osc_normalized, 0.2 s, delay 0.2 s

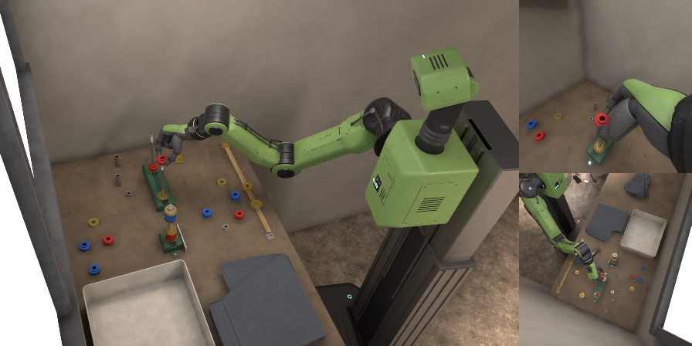R 649 -302 1002, 39 26 -88, 53 -85 -1, 15, tips 15 25 124, 15 65 125, 7 45 63, -10 43 55. Base. Camera 694 774 2109, -21 -65 -73, -98 18 11

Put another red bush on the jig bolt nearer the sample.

[-0.002, 0.000, -0.132, 0.000, 0.000, 0.000, 1.00, 0.000, 0.000, 0.000, 0.000, 0.000, 0.000, 0.000, 0.000, 0.000, 0.000, 0.000, 0.000, 0.000, 0.000, 0.000]
